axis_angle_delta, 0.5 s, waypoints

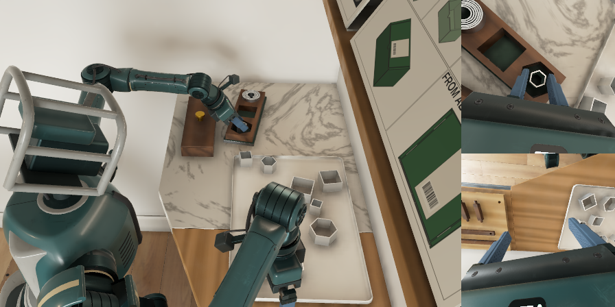R 370 -300 247, 0 0 -100, 0 100 0, 110. L 533 426 49, 62 2 -79, 5 -100 1, 35. Base. Camera 162 -763 986, 21 73 -65, 96 -27 0

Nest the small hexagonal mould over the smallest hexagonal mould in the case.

left position: -0.1 -1.9 3.1; rotation: 0.06 0.28 -0.96 1.8; gripper: 4.4
